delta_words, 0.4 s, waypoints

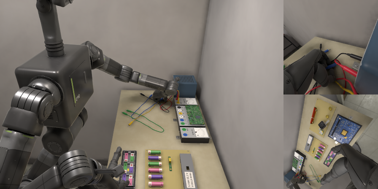R -59 584 500, 34 29 90, 17 92 -36, 96, tips 15 -12 123, 21 106 124, 4 106 125, -13 107 122, -28 104 102. L 138 838 1290, 15 94 29, 82 5 -58, 9, tips 18 -30 107, 18 -64 108, 6 -44 74, -10 -40 66, -21 -39 59. Base. Camera 835, 0 52 85, 100 -1 0

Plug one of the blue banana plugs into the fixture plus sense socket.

R right 0 tipaway 0 L up 1 tipaway 0 close 1t500500500i500499500m500500500r500500500l500499499 B500500500
